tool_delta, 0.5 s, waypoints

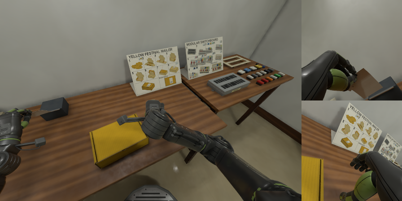R -1 424 322, -1 97 26, 2 -26 97, 70, tips 15 4 124, 21 89 125, 4 89 126, -13 90 122, -27 88 109. L -562 406 314, -37 50 78, 21 87 -45, 0, tips 15 -45 123, 21 -54 125, 1 -53 125, -12 -46 119, -27 -50 109. Base. Head 0 45. Camera 586, 0 71 71, 100 0 0

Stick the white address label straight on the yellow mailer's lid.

R500501500500500500500t500501500i500500500m500499500r500500500l499503499 L500500501499501500500t505466480i498524487m504514492r501501500l500499500 B393464501
